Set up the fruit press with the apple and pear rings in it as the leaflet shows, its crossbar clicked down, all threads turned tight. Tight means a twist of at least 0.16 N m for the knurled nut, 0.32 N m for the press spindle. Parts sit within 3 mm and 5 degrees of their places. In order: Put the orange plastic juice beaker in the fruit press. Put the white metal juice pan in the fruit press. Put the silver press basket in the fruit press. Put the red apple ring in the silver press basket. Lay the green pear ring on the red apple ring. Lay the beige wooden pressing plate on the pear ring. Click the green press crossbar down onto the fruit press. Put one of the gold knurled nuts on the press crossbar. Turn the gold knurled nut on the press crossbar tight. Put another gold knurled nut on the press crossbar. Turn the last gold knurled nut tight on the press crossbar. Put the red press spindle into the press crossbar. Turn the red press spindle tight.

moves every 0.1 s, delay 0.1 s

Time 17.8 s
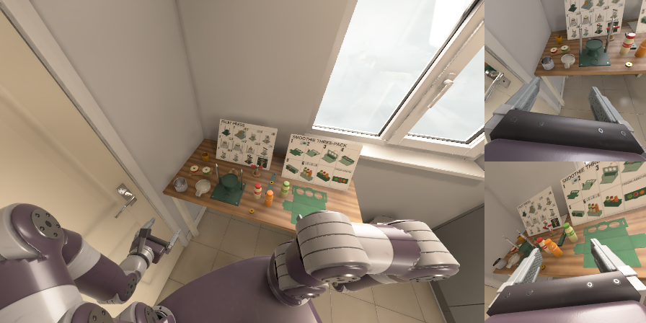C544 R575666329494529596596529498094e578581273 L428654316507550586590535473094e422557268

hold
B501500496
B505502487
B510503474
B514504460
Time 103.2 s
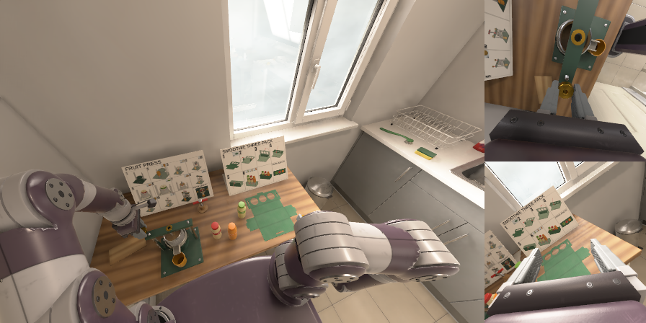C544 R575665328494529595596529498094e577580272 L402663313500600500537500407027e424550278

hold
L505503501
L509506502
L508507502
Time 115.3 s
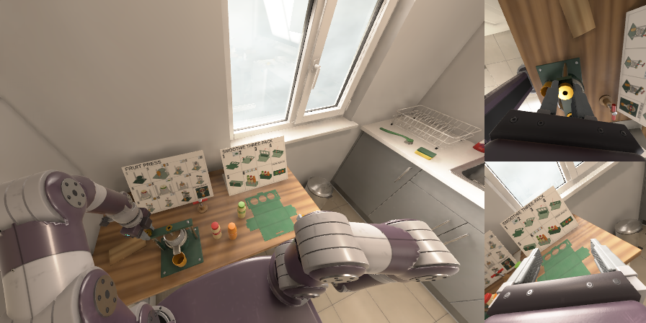C544 R575665329494529596596529498094e577580273 L405670314500600499517501599027e424554281

L500500499501554500500
L500500499500535500500
hold
hold
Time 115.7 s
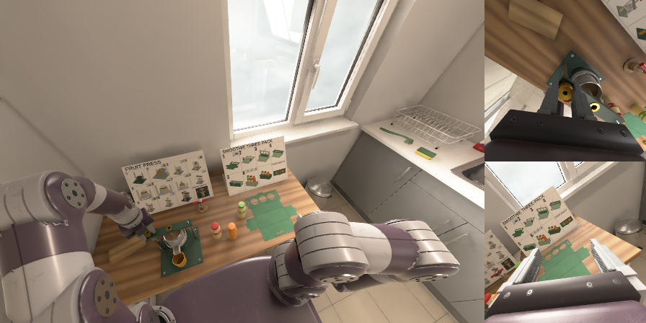C544 R575665328494529595596529498094e577580272 L405670314500600500572500570027e424554281

hold
L500500499500477500510
L500500499500453500500
L499499500501442500500
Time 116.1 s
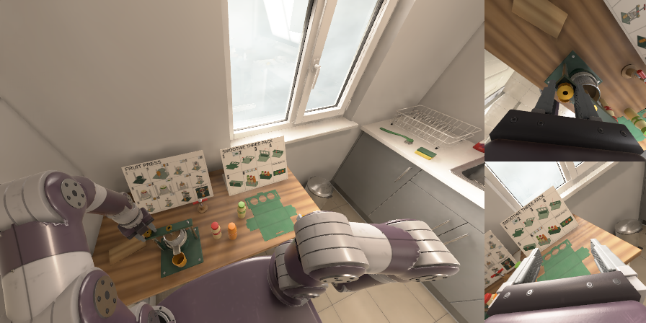C544 R575665328494529595596529498094e577580272 L405670314500600500555500583037e424554281

L499499500501442499500
L500500500500442499500
L500500499499441499500
L500499500500441500500
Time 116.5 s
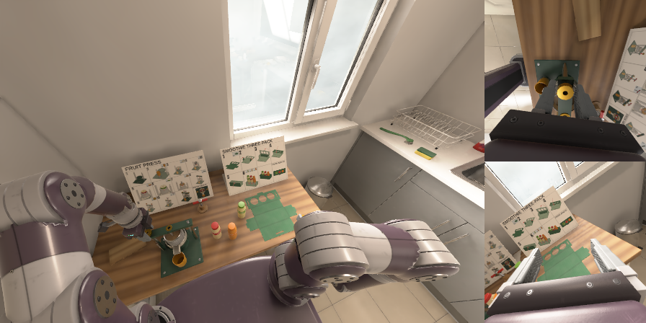C544 R575665329494529596596529498094e577580273 L405670314500600500474500597037e424554281

L499499500500442500500
L500500499500442499500
L500500499500442499500
L500500499500442500500
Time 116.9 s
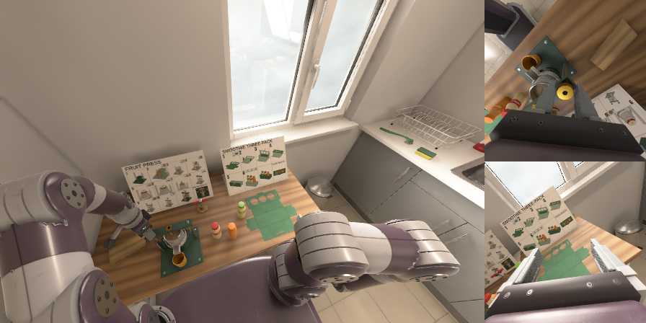C544 R575665328494529596596529498094e577580273 L405670314500600500410500545037e424554281

L499499500500442500500
L500499500500441499500
L500500500500441499500
L500500499500442499500
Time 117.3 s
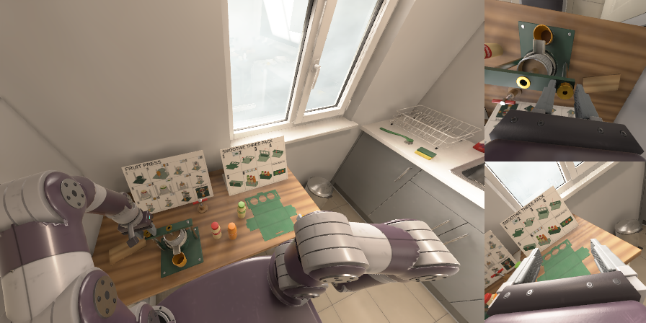C544 R575665328494529596596529498094e577580273 L405670314500600500407500462037e424554281

L500500499500442499500
L500499499500442500500
L499499500500442500500
L499499500500442500500
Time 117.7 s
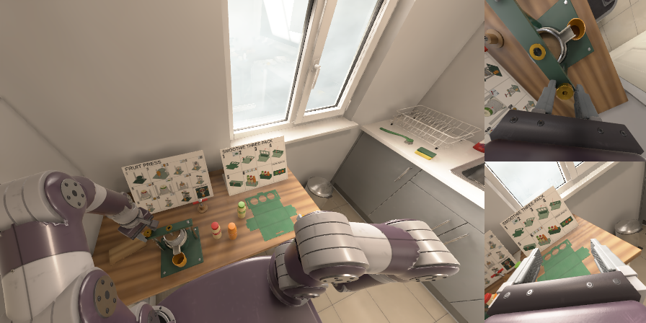C544 R575665328494529596596529498094e577580273 L405670314500600500466500406037e424554281

L500500500501441499500
L500500499501441499500
L500500499500442500500
L500499499500442500500
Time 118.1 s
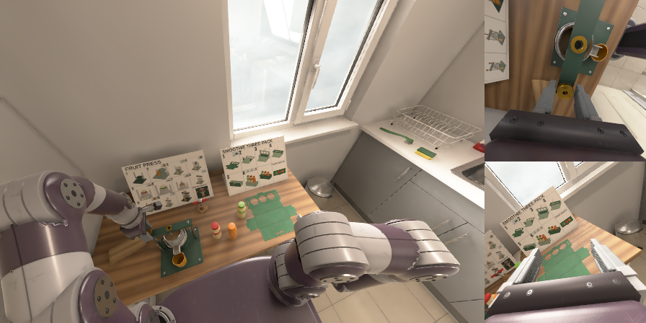C544 R575665328494529596596529498094e577580273 L405670314500600500549500413037e424554281

L500499500500442500500
L499500500500442499500
L499500500500446499500
L500500499500465500500
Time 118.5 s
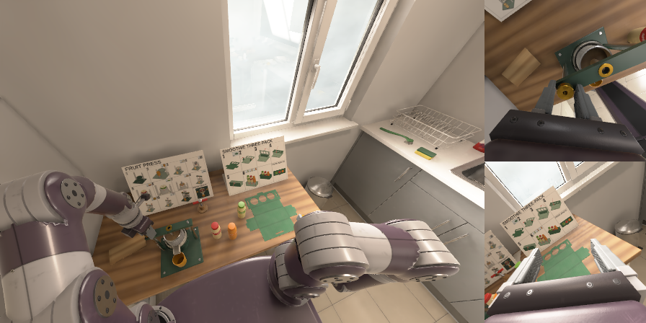C544 R575665328494529596596529498094e577580273 L405670314500600500597500478037e423554281

L500499499
L500499499500498500500
hold
hold
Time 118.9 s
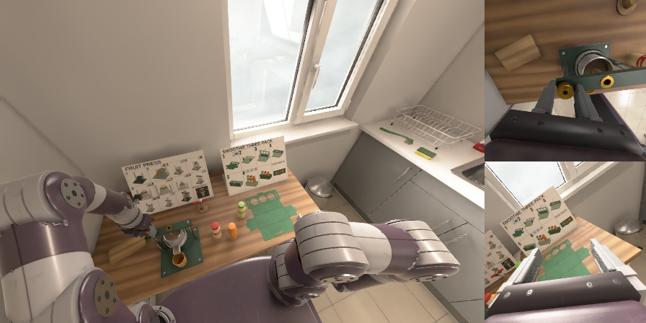C544 R575665328494529596596529498094e577580273 L405670314500600500600500499037e424554281

L500500500500524500485
L500500500500547501500
L499500500501558501500
L500500500500558500500
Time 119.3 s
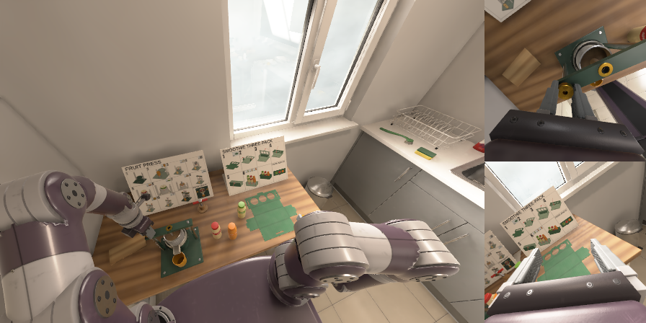C544 R575665329494529596596529498094e577580273 L405670314500600500590500457028e424554281

L500500500500558500493
L499500499500559500500
L499500499500559501500
L499500499500558501500
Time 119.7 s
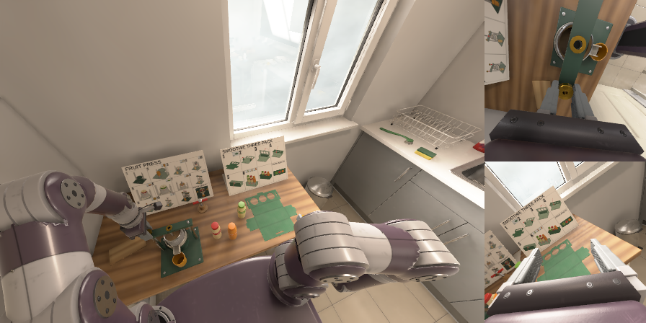C544 R575665328494529596596529498094e577580273 L405670314500600500528500404027e423554281

L499500499500558500500
L500500499500558500500
L499500499500558501500
L499500499500559501500
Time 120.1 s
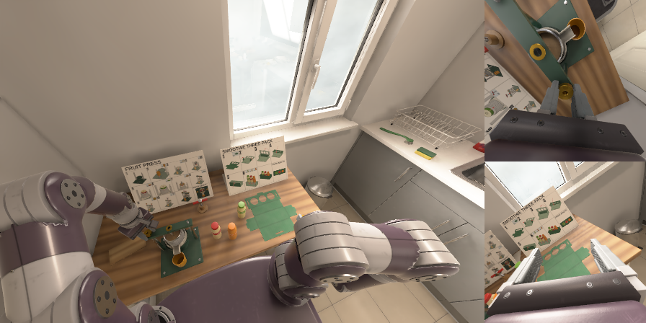C544 R575665328494529596596529498094e577580272 L405670314500600500447500415027e424554281

L499500499500559501500
L499500499500558501500
L499500499500558501500
L499500499500558501500
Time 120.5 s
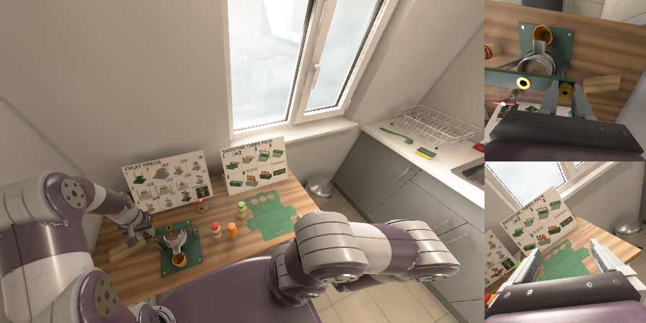C544 R575665328494529595596529498094e577580272 L405670314500600500401500484027e423554281

L499500499500559501500
L499500499500559501500
L499500499501558501500
L499500500501558501500
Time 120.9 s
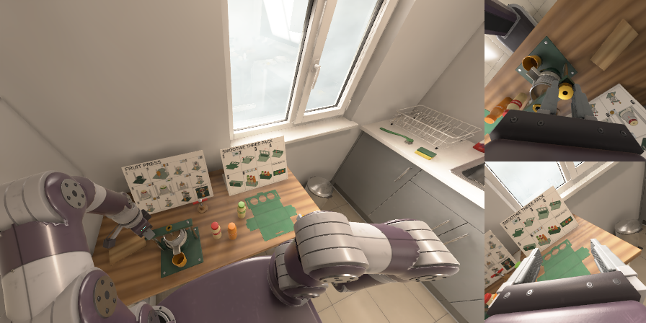C544 R575665328494529595596529498094e577580272 L405670314501600499423501563027e423554281

L499500499501558501500
L499500499501559501500
L499500499501559501500
L500500499501558501500
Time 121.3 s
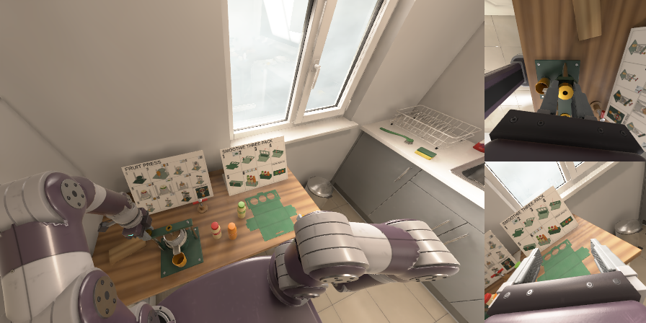C545 R575665328494529595596529498094e577580272 L405670314501600500496500600027e423554281

L500500499501558501500
L500500499501554501500
L500500499500535501500
L500500499500514500500
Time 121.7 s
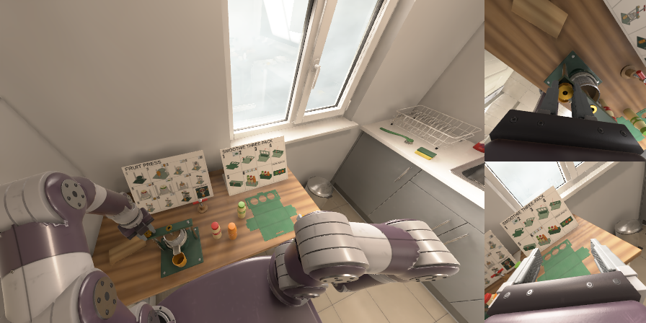C544 R575665328494529595596529498094e577580272 L405670314500600500568500573027e424554281

hold
hold
L500500499500476500510
L500500499500453500500
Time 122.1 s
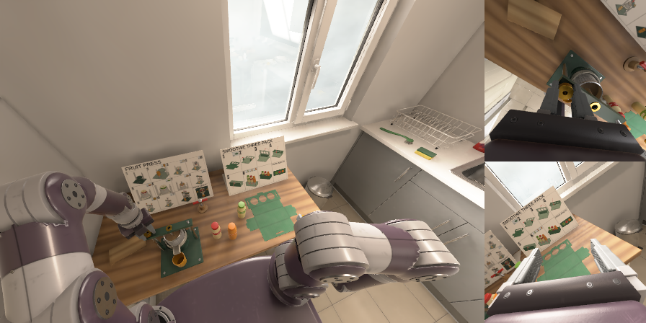C544 R575665328494529595596529498094e577580272 L405670314500600500570500572027e424554281

L499500500500442500500
L499499500500442499500
L499499500500441499500
L500499500500441500500
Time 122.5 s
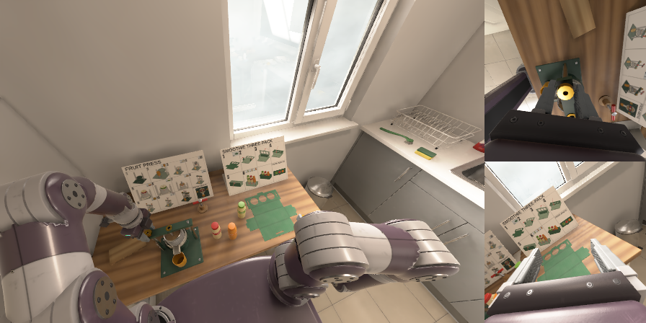C544 R575665328494529596596529498094e577580273 L405670314500600500495500600037e424555281

L500500500500442500500
L500500499500442500500
L500500499500442499500
L500499500500442499500
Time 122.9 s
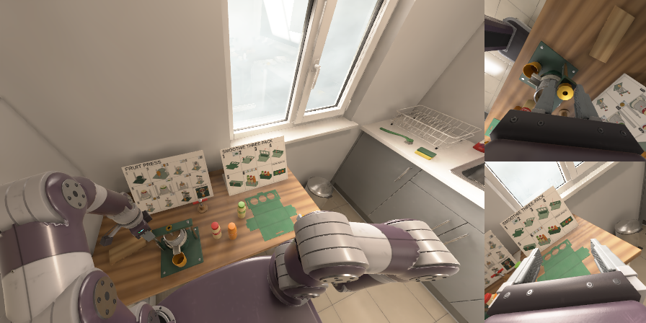C544 R575665328494529596596529498094e577580273 L405670314500600500422500562037e424555281

L499499500500442499500
L499500500500441500500
L500500499500441500500
L500500499500442499500
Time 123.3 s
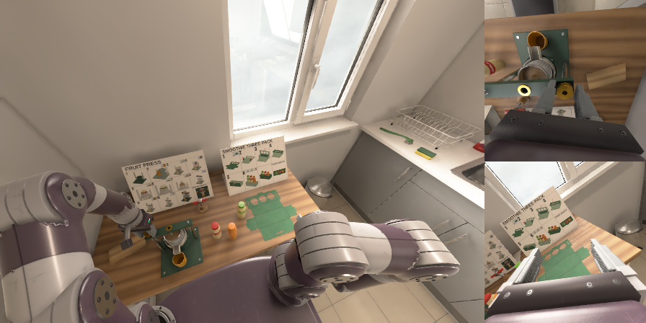C544 R575665328494529596596529498094e577580273 L405670314500600500402500482037e424555281

L500499499500442499500
L500499500500442500500
L500499500500442500500
L500500500501442499500
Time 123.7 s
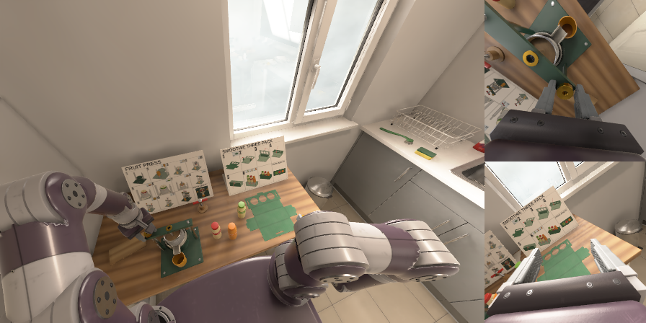C544 R575665328494529596596529498094e577580273 L405670314500600500448499415037e424554281

L499500499501442499500
L499500499500441500500
L500499500500441500500
L500499500500442499500
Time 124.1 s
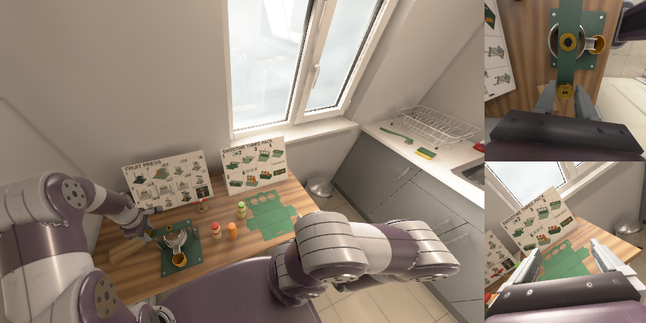C544 R575665329494529596596529498094e577580273 L405670314500600500529500404037e424555281

L500500499500442499500
L500500499500442500500
L500500500500442500500
L500499500500446500500
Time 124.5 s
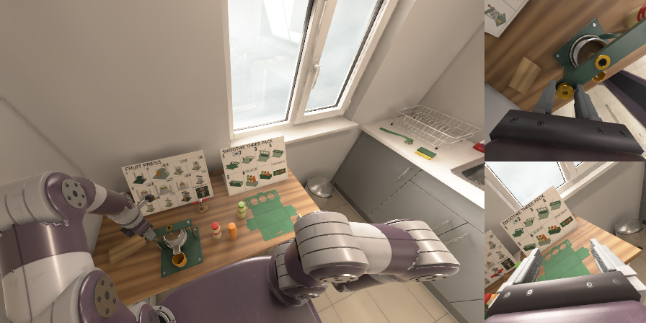C544 R575665328494529596596529498094e577580273 L405670314500600500591500458037e424555281

L499499499500465500500
hold
L500500500500498500500
L500500500
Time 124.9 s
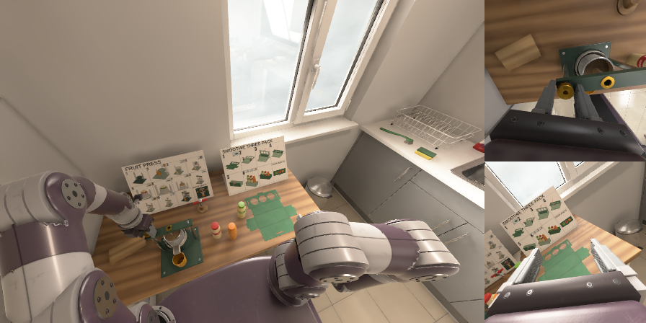C544 R575665328494529596596529498094e577580273 L405670314500600500600500499037e424554281

hold
L500499499501504500485
L500500499501523500500
L500500499500545500500
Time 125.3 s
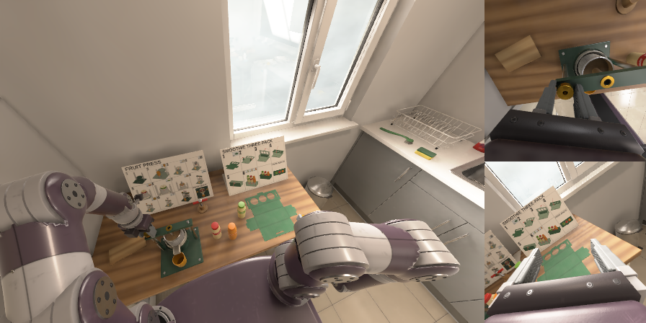C544 R575665328494529595596529498094e577580272 L405670314500600500600500493028e424554281

L500500499500556501500
L500500499500558501500
L500500499500559501493
L500500499500559500504
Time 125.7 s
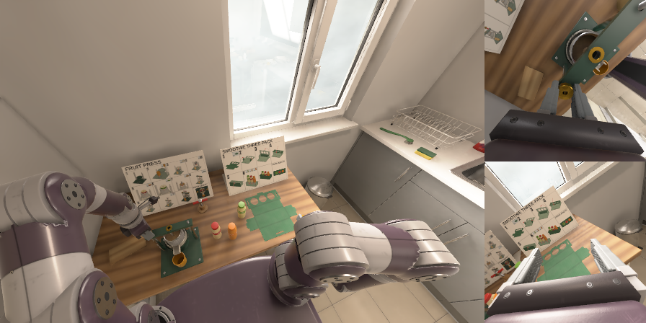C544 R575665328494529595596529498094e577580272 L405670314500600500565500424027e424554281

L500500499500558501500
L500500499500558501500
L500500499500559501500
L500500499500559501500
